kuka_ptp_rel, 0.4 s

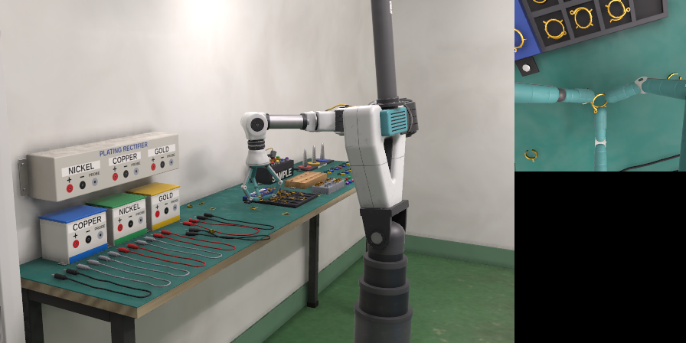R joints 86 45 -82 95 -96 95 89, 539 -179 13, -6 -4 -100, -77 64 2, 15, tips 0 -14 167, 12 7 167, -12 7 167. Torso joints 262. Base. Camera -594 1527 542, 55 -81 -19, -83 -56 0

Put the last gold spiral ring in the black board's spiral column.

PTP_REL {A1 -1.70, A2 11.71, A3 0.04, A4 9.38, A5 -0.81, A6 -1.29, A7 -14.40}
GRIP(0.6)
SET_index({index_x 1.9, index_y -0.2, index_z 0.2})
